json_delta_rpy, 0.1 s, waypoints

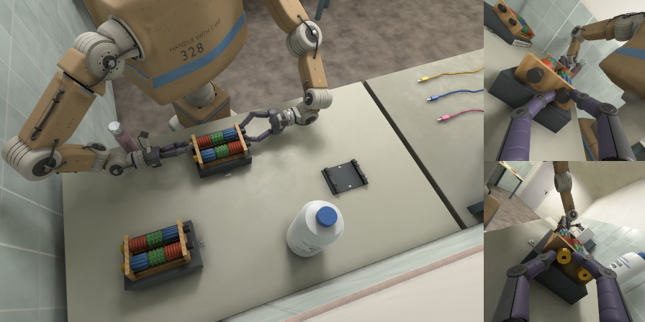R 188 -221 74, 50 86 0, 64 -37 68, 22, tips 0 -21 146, 0 18 147. L 286 -49 74, -50 -87 0, -63 37 68, 19, tips 0 16 147, 0 -20 147. Base. Camera 628 -444 882, -30 33 -90, 75 66 0

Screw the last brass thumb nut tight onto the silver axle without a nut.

{"right": {"position": {"x": 0.4, "y": -0.4, "z": 0.4}, "rotation": {"roll": 6.7, "pitch": 11.0, "yaw": 0.6}, "grip": 0.06, "thumb": {"thumb_x": 0.0, "thumb_y": 2.1, "thumb_z": -0.6}, "index": {"index_x": 0.0, "index_y": -4.8, "index_z": -1.3}}, "left": {"position": {"x": -0.6, "y": 0.0, "z": -0.5}, "rotation": {"roll": -6.4, "pitch": -11.3, "yaw": 0.5}, "grip": 0.03, "thumb": {"thumb_x": 0.0, "thumb_y": -7.0, "thumb_z": -3.7}, "index": {"index_x": 0.0, "index_y": 13.3, "index_z": -5.0}}}
